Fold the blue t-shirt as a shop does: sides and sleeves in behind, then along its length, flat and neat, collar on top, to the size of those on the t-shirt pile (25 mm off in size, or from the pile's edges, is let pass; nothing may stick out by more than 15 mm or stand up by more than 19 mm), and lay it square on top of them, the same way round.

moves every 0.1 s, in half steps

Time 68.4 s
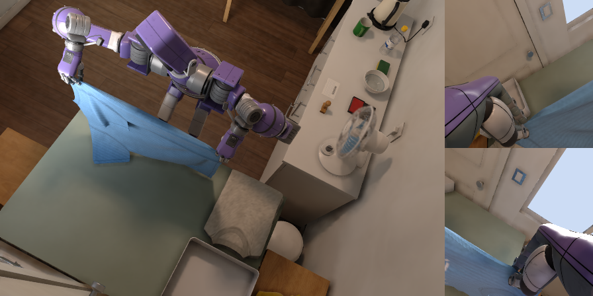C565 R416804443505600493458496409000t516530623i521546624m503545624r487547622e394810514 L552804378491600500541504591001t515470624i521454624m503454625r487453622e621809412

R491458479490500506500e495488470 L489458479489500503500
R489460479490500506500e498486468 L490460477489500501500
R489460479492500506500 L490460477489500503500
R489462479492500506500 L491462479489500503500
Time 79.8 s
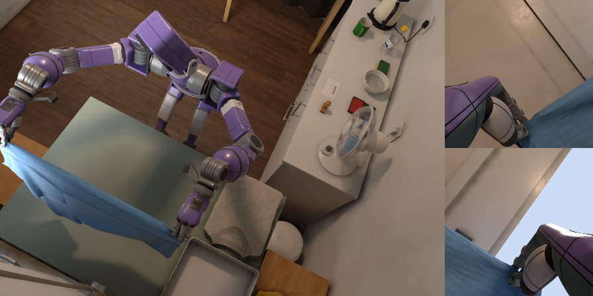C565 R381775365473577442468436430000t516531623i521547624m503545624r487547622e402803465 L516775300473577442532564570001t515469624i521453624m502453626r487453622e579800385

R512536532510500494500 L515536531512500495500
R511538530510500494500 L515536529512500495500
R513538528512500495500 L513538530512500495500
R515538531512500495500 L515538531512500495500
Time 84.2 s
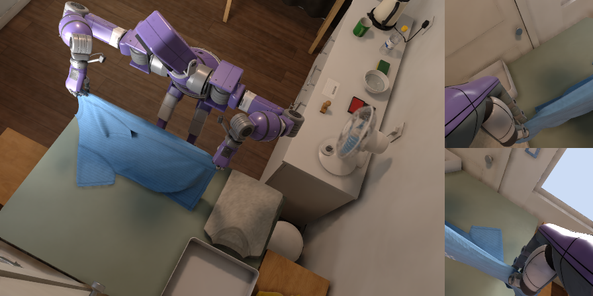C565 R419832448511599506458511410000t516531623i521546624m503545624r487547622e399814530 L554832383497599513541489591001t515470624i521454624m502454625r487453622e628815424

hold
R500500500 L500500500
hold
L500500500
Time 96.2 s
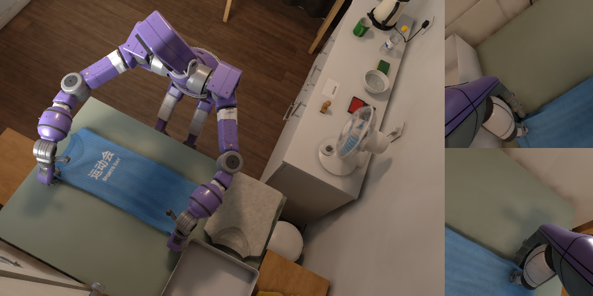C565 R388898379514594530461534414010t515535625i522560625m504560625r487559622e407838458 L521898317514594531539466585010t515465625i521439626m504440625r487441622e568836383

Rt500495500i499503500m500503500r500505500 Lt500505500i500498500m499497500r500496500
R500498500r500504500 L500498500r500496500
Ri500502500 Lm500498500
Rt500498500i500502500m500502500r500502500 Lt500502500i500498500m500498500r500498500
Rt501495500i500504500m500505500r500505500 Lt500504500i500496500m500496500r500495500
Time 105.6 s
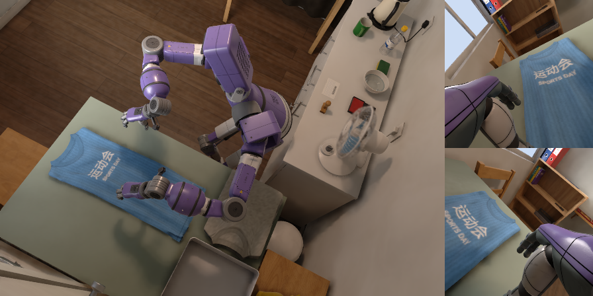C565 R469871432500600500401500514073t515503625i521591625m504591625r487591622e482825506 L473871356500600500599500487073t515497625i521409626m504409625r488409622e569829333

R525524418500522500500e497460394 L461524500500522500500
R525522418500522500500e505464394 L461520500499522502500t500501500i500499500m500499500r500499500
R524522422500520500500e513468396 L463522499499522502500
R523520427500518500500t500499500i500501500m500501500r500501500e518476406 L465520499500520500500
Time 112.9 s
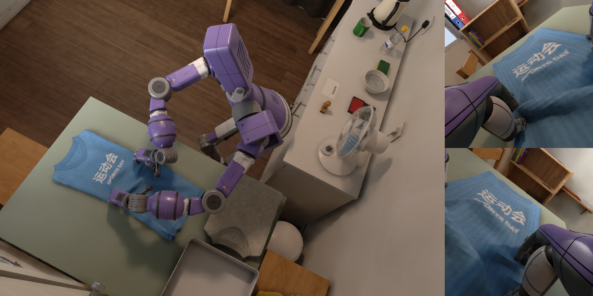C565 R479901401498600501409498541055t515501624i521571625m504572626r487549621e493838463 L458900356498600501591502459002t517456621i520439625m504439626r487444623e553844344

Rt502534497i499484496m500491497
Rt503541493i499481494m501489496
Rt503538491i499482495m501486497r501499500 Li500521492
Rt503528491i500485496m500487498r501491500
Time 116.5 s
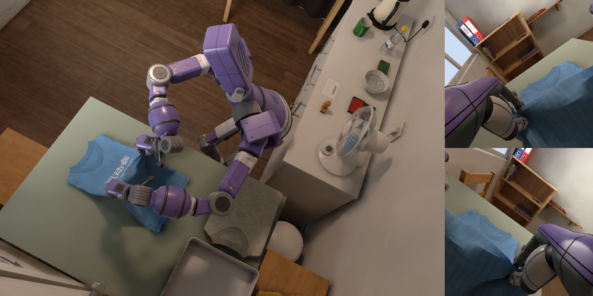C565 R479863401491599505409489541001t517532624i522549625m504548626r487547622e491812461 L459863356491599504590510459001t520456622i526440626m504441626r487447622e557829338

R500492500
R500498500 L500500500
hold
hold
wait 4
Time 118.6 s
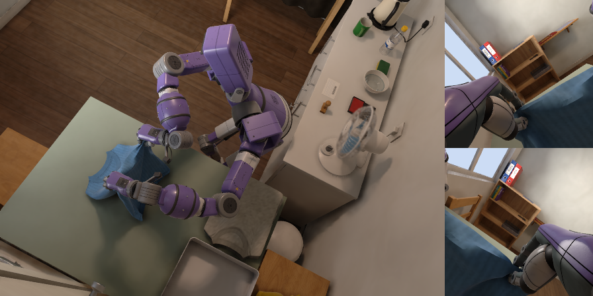C565 R479836401473596513413471540001t517532624i522549625m504548626r487547622e501787458 L459836356473596512587530460000t520456621i526440626m504441626r487447622e561823336

R502452499504500509500e524464496 L502452499504500509500
R502458501504500509500e522468495 L502458499504500509500
R500464500504500507500e519474497 L500464500504500507500
R500470500502500507500e516478500 L500470500503500505500
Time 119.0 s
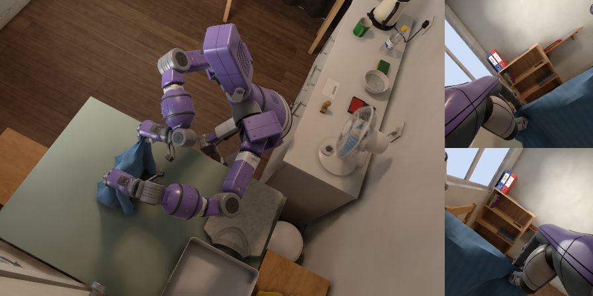C565 R479827401468593515415464539001t517532624i522549625m504548626r487547622e506780457 L459826356467593515585536461000t520456621i526440626m504441626r487447622e561821335

R500484500 L500484500501500502500
R500494500
L500500500
hold
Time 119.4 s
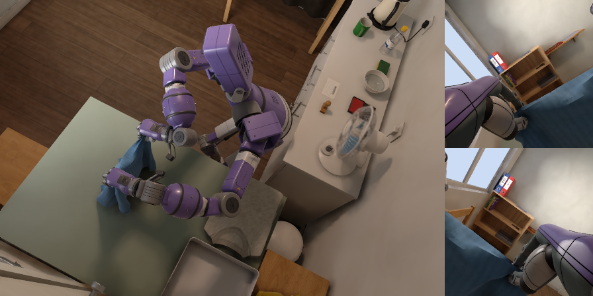C565 R479824401466593515416463538001t517532624i522549625m504548626r487547622e507778457 L459824356466593516584537462000t520456621i526440626m504441626r487447622e561820335

hold
hold
hold
R502496501 L500496500
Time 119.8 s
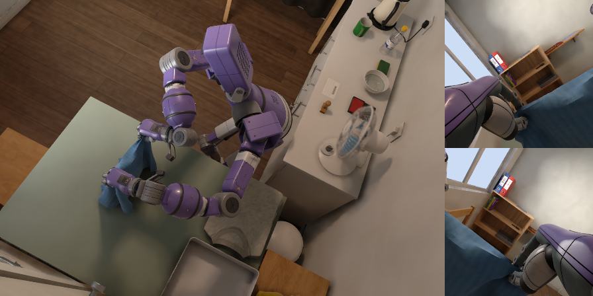C565 R479824401466593515416463538001t517532624i522549625m504548626r487547622e507778457 L459824356466593516584537462000t520456621i526440626m504441626r487447622e561820335

R502484501e504486501 L502484501499500502500e495502505
R502466501e508468500 L502466501e489496510
R502452501499500502500e510456501 L502450501499500502500e484486514
R502444501e512450503 L500440500e481476518
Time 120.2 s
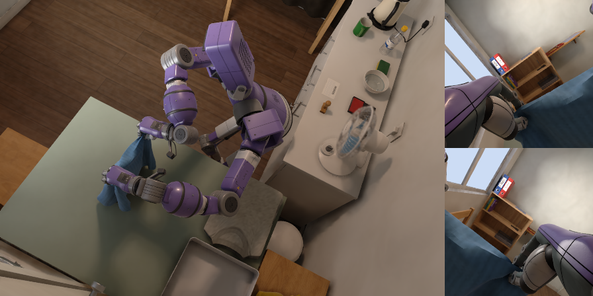C565 R480818401465593515416462539001t517532624i522549625m504548626r487547622e508773457 L459817356465592515584538461000t520456621i526440626m504441626r487447622e559819337

R500444500e514450504 L500444500e485470517
R500452500e514452502 L502452501e490468514
R502458501e512456501 L502456501499500502500e495468513
R502458501499500502500e512456501 L500458500e496464514
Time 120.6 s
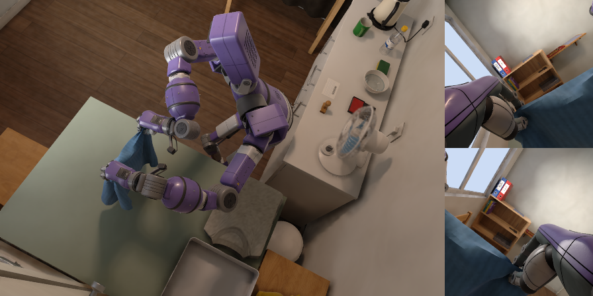C565 R480807401465592515416462539001t517532624i522549625m504548626r487547622e511762458 L459806356464592515584539461000t520456621i526440626m504441626r487447622e557812340

R500458500e514456502 L500458500e496462515
R500462500e514458502 L499460502e495462517
R500464500e514458502 L500464500e494464521
R498468499501500498500e516460500 L498470499e496464524
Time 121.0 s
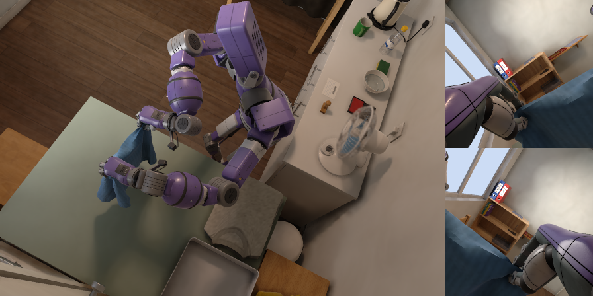C565 R480799401464592515416461539001t517532624i522549625m504548626r487547622e514753458 L459798356464592515584539461000t520456621i526440626m504441626r487447622e556805344

R496480499e515468498 L498486499501500498500e498472524
R496502499501500496500 L496506499499500496500e493494519
L496512499
hold
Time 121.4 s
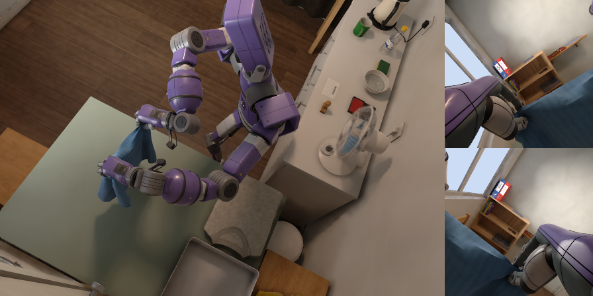C565 R479798401467593516415463538001t517532624i522549625m504548626r487547622e516750457 L459798356466593515584537461000t520456621i526440626m504441626r487447622e555802348

R502492501
hold
hold
hold
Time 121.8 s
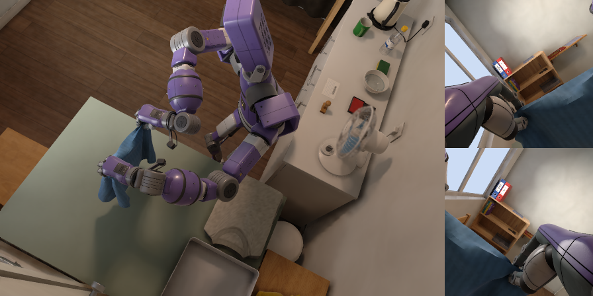C565 R479797401466593516416463538001t517532624i522549625m504548626r487547622e516750458 L459797356466593515584537461000t520456621i526440626m504441626r487447622e555802348

hold
hold
hold
R500498500
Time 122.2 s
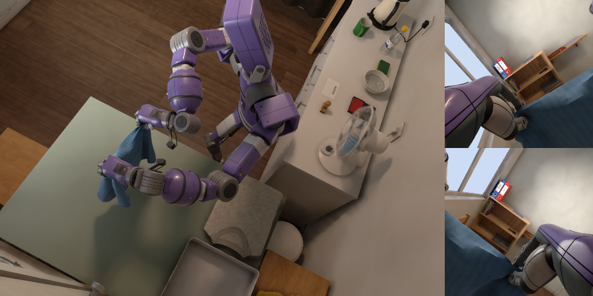C565 R479797401466593516416463538001t517532624i522549625m504548626r487547622e516750458 L459797356466593515584537461000t520456621i526440626m504441626r487447622e555802348

hold
L500498500502500501500
hold
hold
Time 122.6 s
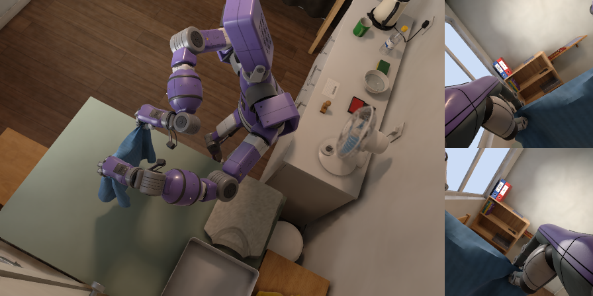C565 R479797401466593516416463538001t517532624i522549625m504548626r487547622e516750458 L459797356466593516584538461000t520456621i526440626m504441626r487447622e555802348

hold
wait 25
R499498504499494502500 L508498500500494500500
R496498507501490502500e486498521 L515496500499490502500
R495496511501486502500e479502526 L519496499501486502500
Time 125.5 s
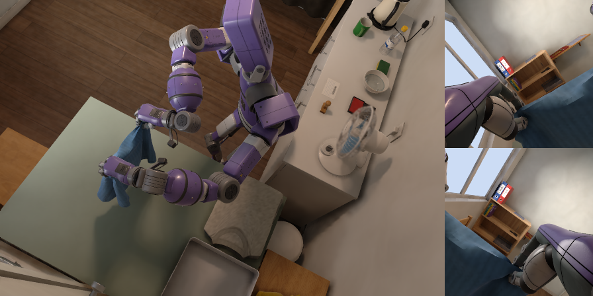C565 R479797401465592515415462535001t517532624i522549625m504548626r487547622e515750460 L460797356465592514585538465000t520456621i526440626m504441626r487447622e557803347

R493498511501482502500e475504531 L522496502501482502500
R491498512501480502500e476500537 L524500502501480502500
R491494512501478504500e477498540 L528494503501478504500
R491492512501476504500 L530492504501478504500
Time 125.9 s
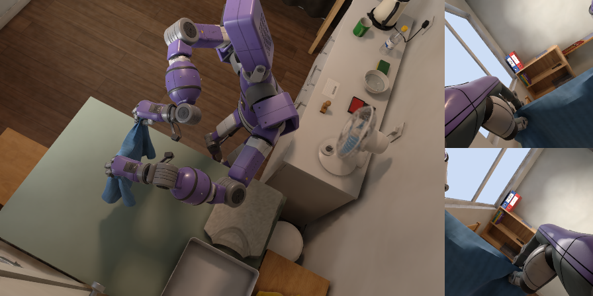C565 R477796403461591510411459523001t517532624i522549625m504548626r487547622e510749467 L465795356461591510588541477000t520456621i526440626m504441626r487447622e564806343

R491498512501476504500 L532500504501476504500
R488492513499476504500 L531490506500474506500
R488496513501474504500 L531494506501474504500t500475487
R487496511501472504500 L531496508501474504500m501513494
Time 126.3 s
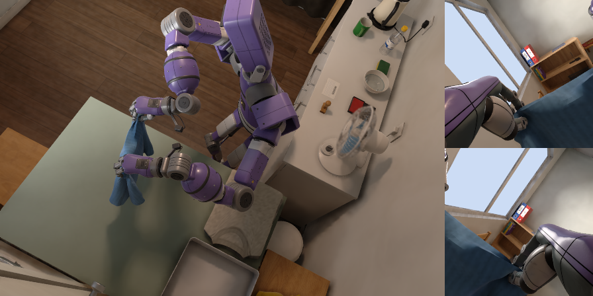C565 R475795406457590503410457506001t517532624i522549625m504548626r487547622e506748476 L471795357456590502590544494000t520456621i526440626m504441626r487447622e571808340

R487494509498474506500 L533496509501474504500
R487494509499474504500 L532496510501474504500
R488496507499474504500 L530494510501476504500
R488496507499476504500 L528496511499476504500
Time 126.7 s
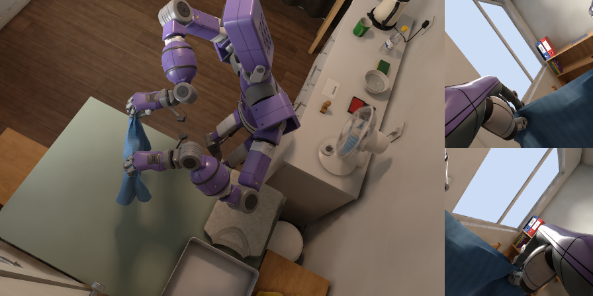C565 R472794407454589494412454488001t517533624i522549625m504548626r487547622e503747486 L478794358453588494587547511000t519456621i526440626m504441626r487447622e575810339

R490496506499478504500 L526496511499478502500
R491496504499480504500 L524496512499480502500
R491496502499482504500 L522496512499482502500
R491496502499484504500 L520498509499484502500
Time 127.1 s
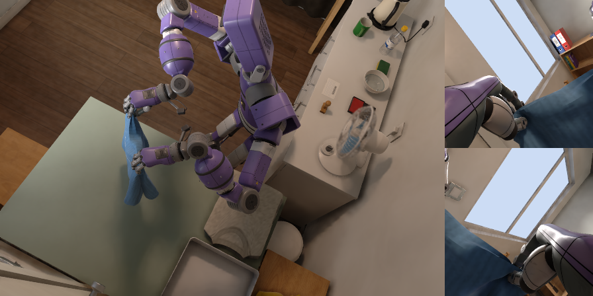C565 R470793408453587487416451476001t518533624i522550625m504548626r487547622e502748494 L483793361453587487584549524000t519456621i526440626m504441626r487447622e575810339

R495498503499486502500 L516498508499486502500
L509498504
hold
hold
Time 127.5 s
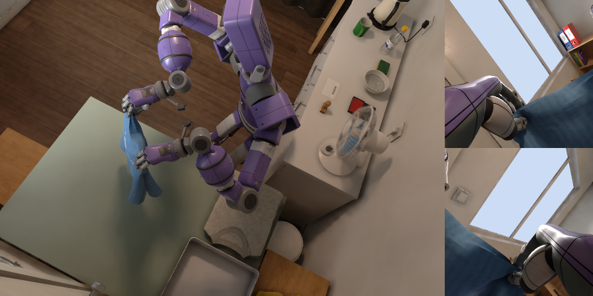C565 R469793408453587484418450471001t518533624i522550625m504548626r487547622e501749497 L485793361453587484582550529000t519456621i526440626m504441626r487447622e575810339

hold
hold
hold
hold
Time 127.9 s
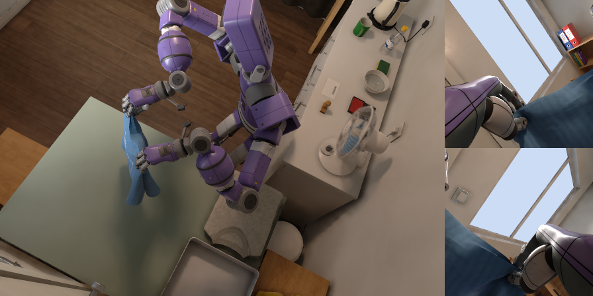C565 R469793408453587484418450471001t518533624i522550625m504548626r487547622e501749497 L485793361453587484582550529000t519456621i526440626m504441626r487447622e575810339

B500500501
B499500503
B497500507
R500498500 B495500511
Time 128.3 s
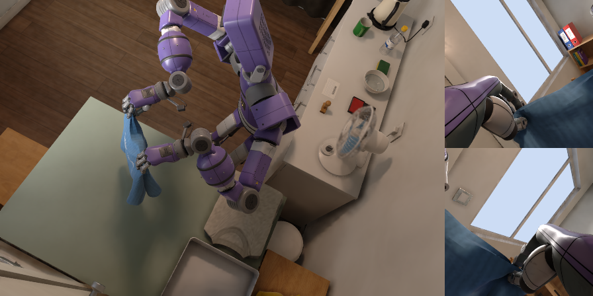C565 R470793407453587483418450470001t518533624i522550625m504548626r487547622e501749496 L486793361453587483581550530000t519456621i526440626m504441626r487447622e576810339

B494500514
B494500515
B493500516
B493500516
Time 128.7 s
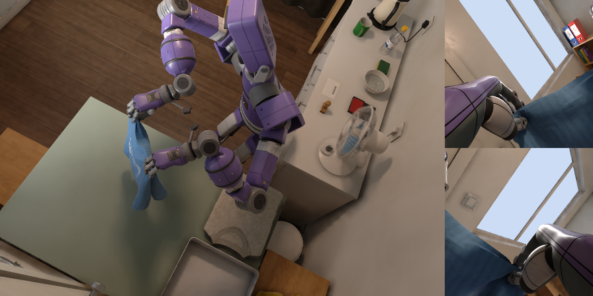C565 R475793402454587481420450467001t518533624i522550625m504548626r487547622e502749493 L493793357454587481580550533000t519456621i526440626m504441626r487447622e584810339

B494500515
B495500513
B495500510
B497500506
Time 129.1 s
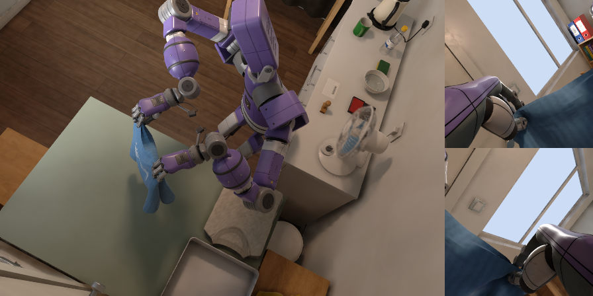C565 R479793399455587480421450464001t518533624i522550625m504548626r487547622e503749490 L500793354454587480579550536000t519456622i526440626m504441626r487447622e591810340

hold
B500500501
hold
B499500502
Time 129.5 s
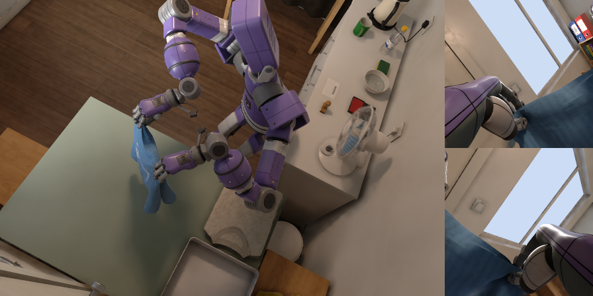C565 R480793398455587479421450463001t518533624i522550625m504548626r487547622e503749490 L500793353455587479579550537000t519456622i526440626m504441626r487447622e592810340

B499500502
B499500503
B499500503
B498500504
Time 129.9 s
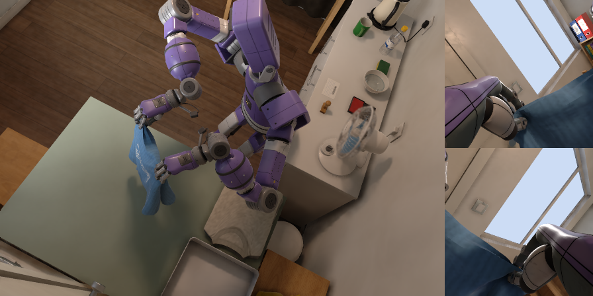C565 R481793397455587479422450463001t518533624i522550625m504548626r487547622e503749489 L502793353455587479578550537000t519456622i526440626m504441626r487447622e593810340

B498500505
B498500505
B498500505
L500500500 B497500506
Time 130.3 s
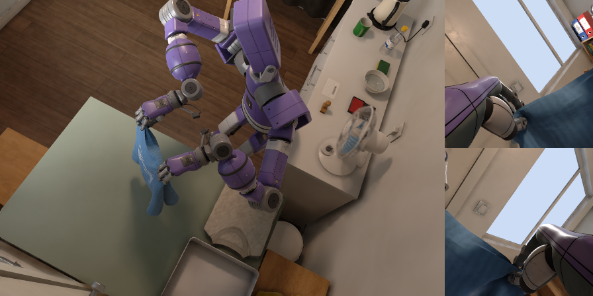C565 R482793396455587478422450462001t518533624i522550625m504548626r487547622e504749488 L504793352455587478578550538000t519456622i526440626m504441626r487447622e596810340

B497500507
B497500507
B497500507
B497500508
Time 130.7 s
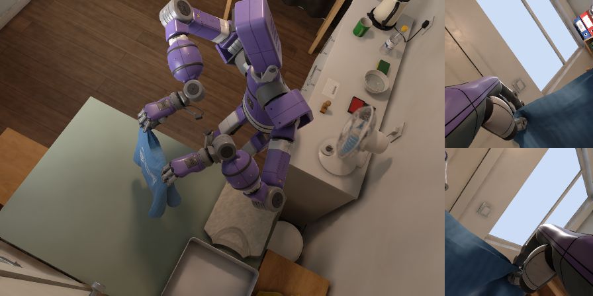C565 R485793394456587477423450460001t518533624i522550625m504548626r487547622e504749487 L508793351455587477577550540000t519456622i526440626m504441626r487447622e599810341

B496500508
B496500508
B496500508
B495501510
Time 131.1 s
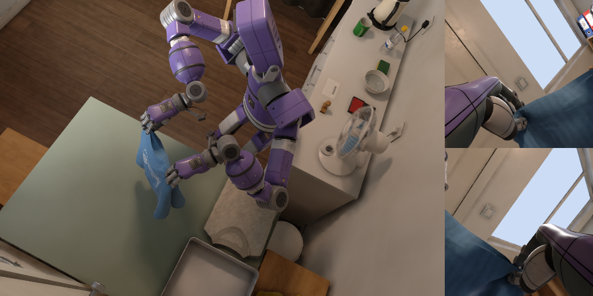C565 R487793393456587476424450458001t518533624i522550625m504548626r487547622e505749486 L511793349456587476576550541000t519456622i526440626m504441626r487447622e603810341

B494501511
B493501511
B492502511
B503500491
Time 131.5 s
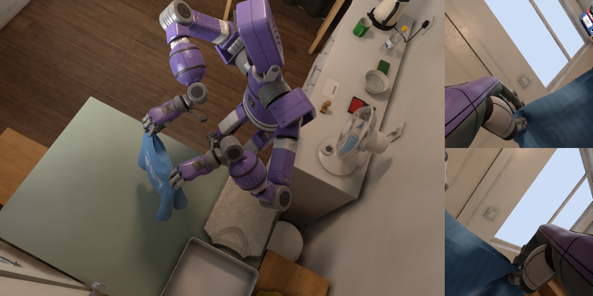C565 R489793390457587475425450456001t518533624i522550625m504548626r487547622e505749484 L514793348457587475575550543000t519456622i526440626m504441626r487447622e606810342

B508501477
B509501477
hold
hold
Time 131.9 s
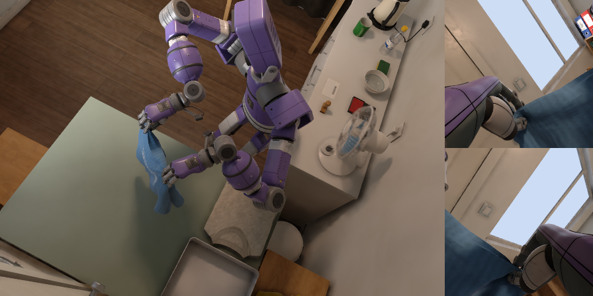C565 R485793394456587477423451460001t518533624i522550625m504548626r487547622e505749487 L508793350456587477577550540000t519456622i526440626m504441626r487447622e600810341

hold
hold
hold
hold
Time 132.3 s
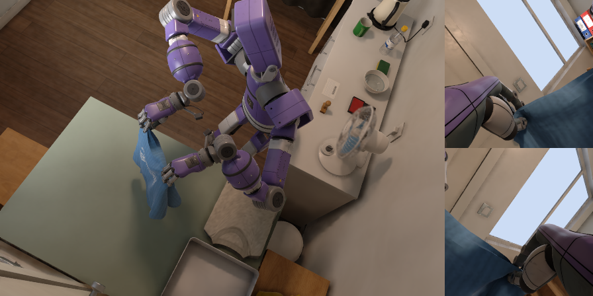C565 R484793394456587477423450460001t518533624i522550625m504548626r487547622e504749487 L507793351456587477577550540000t519456622i526440626m504441626r487447622e599810341

hold
hold
hold
hold
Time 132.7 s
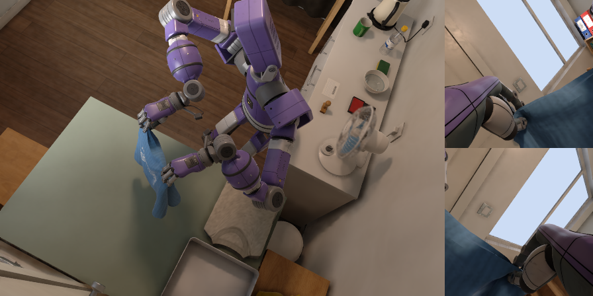C565 R484793394456587477423450460001t518533624i522550625m504548626r487547622e504749487 L507793351455587477577550540000t519456622i526440626m504441626r487447622e599810341

hold
hold
hold
hold
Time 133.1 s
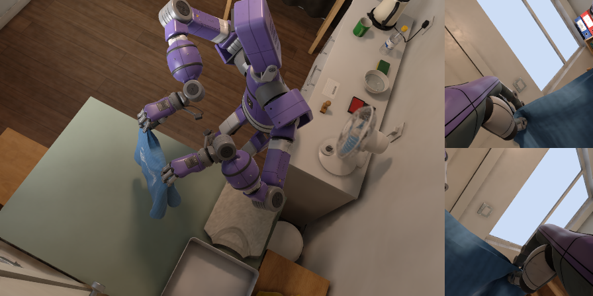C565 R484793394456587477423450460001t518533624i522550625m504548626r487547622e504749487 L507793351455587477577550540000t519456622i526440626m504441626r487447622e599810341

hold
hold
hold
hold
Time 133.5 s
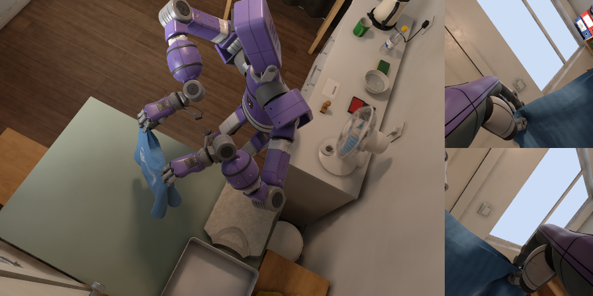C565 R484793394456587477423450460001t518533624i522550625m504548626r487547622e504749487 L507793351456587477577550540000t519456622i526440626m504441626r487447622e599810341

hold
hold
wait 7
B500499501
B501494509
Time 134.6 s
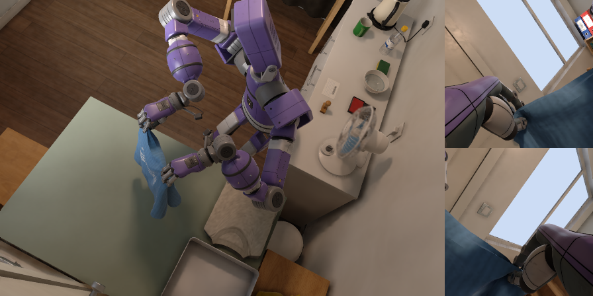C565 R484793394456587477423450460001t518533624i522550625m504548626r487547622e504749487 L507793351456587477577550540000t519456622i526440626m504441626r487447622e599810341

B503487522
B505479535
B506473542
B505472543
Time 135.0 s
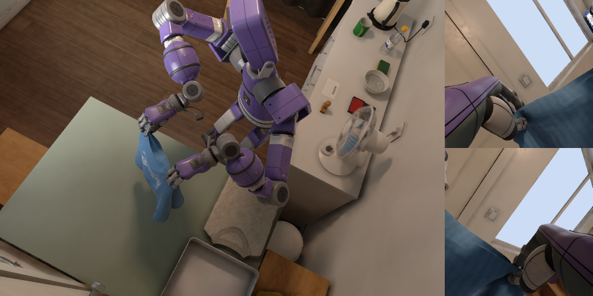C565 R486793390458587474427450453001t518533624i522550625m504548626r487547622e497749484 L512793349458587474573550547000t519456622i526440626m504441626r487447622e605810347

B505476538
B503483527
B502492514
B498499511
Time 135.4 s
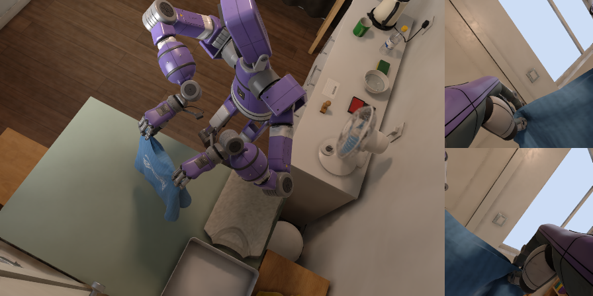C565 R487793387460587470431450447001t518533624i522550625m504548626r487547622e490749482 L517793348460587470569550552000t518456622i526440626m504441626r487447622e609810354

B494501522
B490501541
B486500556
B484499566
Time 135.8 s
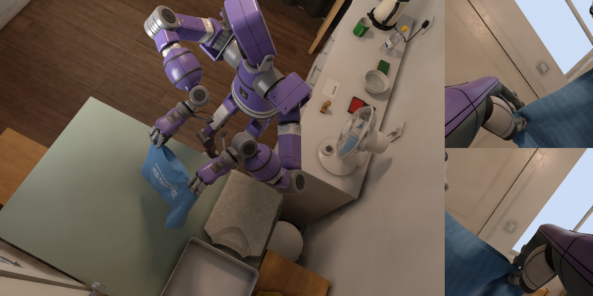C565 R497793380463587467436450442001t518533624i522550625m504548626r487547622e493749473 L530793344463587467564550558000t518456622i526440626m504441626r487447622e625810359

B483499567
B484499565
B486499556
B490499542
